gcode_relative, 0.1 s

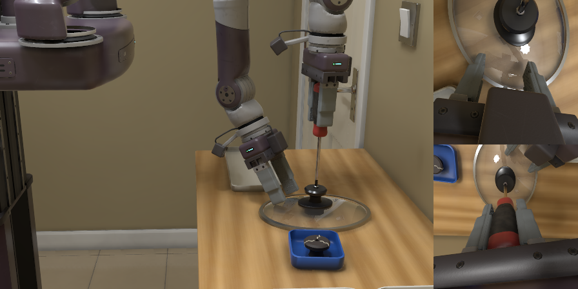R 503 -95 195, -3 0 -100, -22 98 0, 30. L 447 -59 31, 43 -28 -86, -53 -85 1, 56. Base. Camera 266 -1125 476, 4 95 -31, 100 -4 0

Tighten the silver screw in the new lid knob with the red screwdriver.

T1 G91 G1 X-0.1 Y0.0 Z0.0 A-0.3 B-0.2 C-12.7 S0.0
T2 G91 G1 X0.0 Y0.0 Z0.0 A0.0 B0.0 C0.0 S56.1
